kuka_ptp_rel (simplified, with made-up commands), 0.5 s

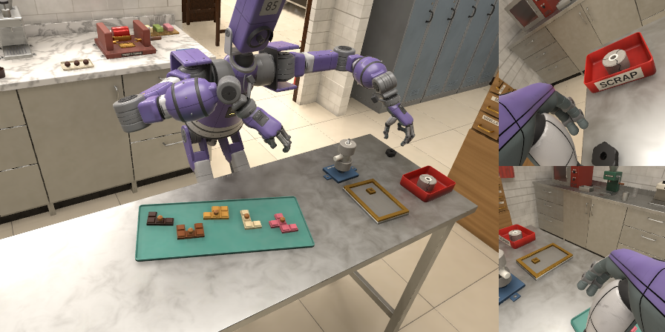R joints 120 60 -68 123 92 -64 56, 460 -80 202, -16 44 -88, 94 34 0, 70, tips 15 4 124, 24 89 126, 7 89 125, -10 40 66. L joints 130 95 -97 110 65 -65 45, 465 489 76, 0 0 -100, -91 -42 0, 52, tips 15 -14 124, 24 -80 126, 7 -80 125, -10 -40 66. Torso joints 377. Base. Camera 1281 -691 833, -68 44 -58, 49 87 8

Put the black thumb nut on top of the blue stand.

R: GRIP(69.9)
L: PTP_REL {A1 -1.65, A2 -0.28, A3 -1.14, A4 -0.54, A5 -0.72, A6 2.87, A7 -0.33}
L: GRIP(51.1)
L: SET_thumb({thumb_x -0.1, thumb_y -1.7, thumb_z 0.0})
L: SET_index({index_x 0.0, index_y 1.6, index_z 0.0})
L: SET_middle({middle_x 0.0, middle_y 1.6, middle_z 0.0})
